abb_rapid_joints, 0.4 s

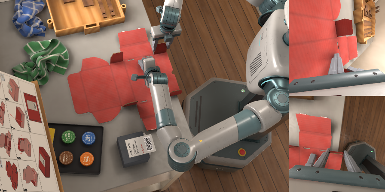R joints 98 28 -98 114 -86 83 -27, 524 -80 46, 1 -1 -100, -92 -38 0, 59. L joints 86 39 -101 114 -109 35 -75, 605 3 18, 27 -66 -70, 27 -65 71, 0. Torso joints 582. Base. Camera 672 849 1616, -6 -39 -92, -99 -11 11
T_ROB_R: MoveAbsJ [97.9,27.6,-98.5,114.3,-86.2,83.2,-26.6], vmax, fine, tool0;
T_ROB_R: g_MoveTo 58.7;
T_ROB_L: MoveAbsJ [86.1,39.3,-100.5,114.4,-109.3,34.7,-74.7], vmax, fine, tool0;
T_ROB_L: g_MoveTo 0.0;
Set_torso [581.7];
Set_base [0.0,0.0,0.0];

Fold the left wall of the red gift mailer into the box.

T_ROB_R: MoveAbsJ [97.8,27.9,-98.2,114.1,-85.6,83.0,-27.1], vmax, fine, tool0;
T_ROB_R: g_MoveTo 75.7;
T_ROB_L: MoveAbsJ [85.7,39.0,-100.8,114.0,-109.6,34.7,-74.7], vmax, fine, tool0;
Set_base [0.0,-0.1,0.0];
